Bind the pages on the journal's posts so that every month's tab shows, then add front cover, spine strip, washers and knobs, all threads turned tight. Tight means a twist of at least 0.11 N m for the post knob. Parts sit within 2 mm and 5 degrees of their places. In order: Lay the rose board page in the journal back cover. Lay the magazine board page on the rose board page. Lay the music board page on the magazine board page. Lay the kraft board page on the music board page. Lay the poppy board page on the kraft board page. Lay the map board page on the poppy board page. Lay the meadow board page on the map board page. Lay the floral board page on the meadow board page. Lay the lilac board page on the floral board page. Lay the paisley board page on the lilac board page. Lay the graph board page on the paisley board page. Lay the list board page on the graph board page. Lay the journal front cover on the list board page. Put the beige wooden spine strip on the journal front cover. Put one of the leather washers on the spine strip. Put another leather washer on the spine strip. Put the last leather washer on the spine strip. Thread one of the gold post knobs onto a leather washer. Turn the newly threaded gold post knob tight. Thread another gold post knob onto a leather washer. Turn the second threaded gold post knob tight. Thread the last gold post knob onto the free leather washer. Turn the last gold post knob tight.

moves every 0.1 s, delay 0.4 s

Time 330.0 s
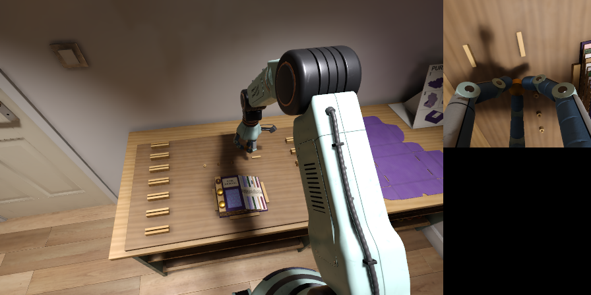C552 R525672384500600500448501415017t500484646i513508646m485509646e538550322 E491552

R473492463499482500500
R474493464499481501500
R477494467499481501500m511492494
R480497471500482501500
R486503480500485500500
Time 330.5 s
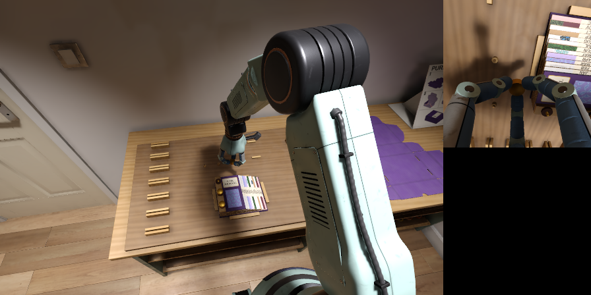C552 R510668363501600500480500402017t500484646i513508646m485509646e530539311 E491552

R492509489500490500500
R498510496499496500500
hold
R500501500500500501500
hold
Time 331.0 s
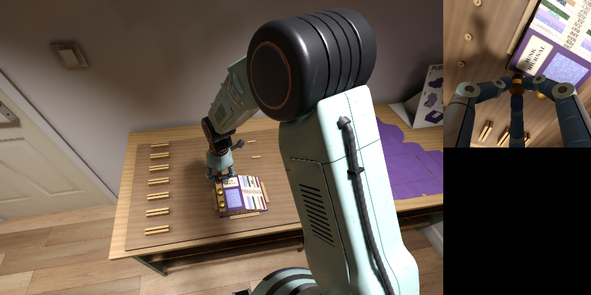C552 R498666347501600500513500401017t500484646i513508646m485508646e524533302 E491552

hold
hold
R500501501
R499502501
R499504501
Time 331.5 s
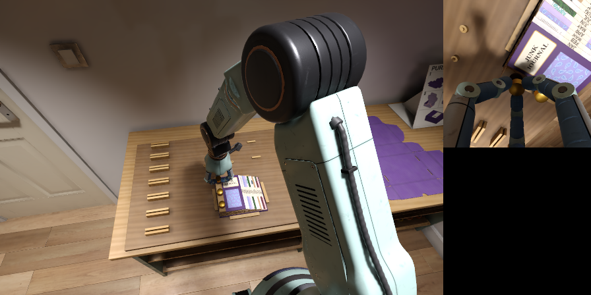C552 R498668346500600500517500401017t500484646i513508646m485508646e523535303 E491552

R499504501
R500504500
R500505500
R500504500t500508497i492495496m509494496
R500500500t500509496i490494494m511493494
hold
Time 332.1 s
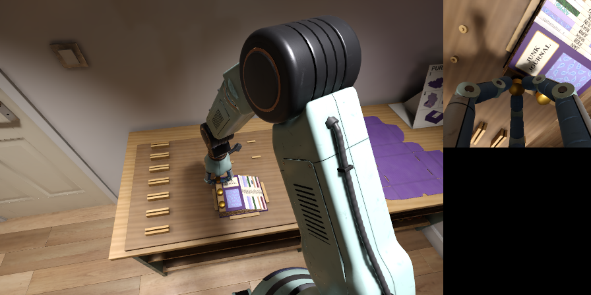C552 R498670346500600500517500401017t500484646i513508646m485508646e523536304 E491552

hold
Ri490494495
hold
hold
R500500500500516500500
